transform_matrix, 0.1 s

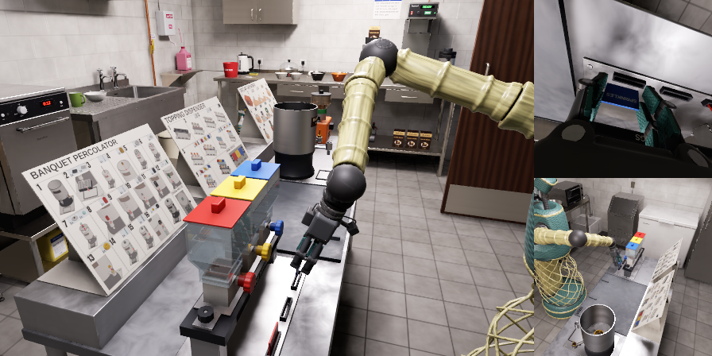R 709 50 80, 37 -4 -93, 9 100 0, 59. Base. Camera 642 829 614, 19 -91 -38, -98 -21 0
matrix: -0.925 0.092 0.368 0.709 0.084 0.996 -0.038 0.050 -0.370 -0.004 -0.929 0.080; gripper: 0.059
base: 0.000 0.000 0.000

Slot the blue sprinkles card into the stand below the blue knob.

matrix: -0.924 0.090 0.372 0.710 0.083 0.996 -0.034 0.059 -0.373 0.000 -0.928 0.073; gripper: 0.048
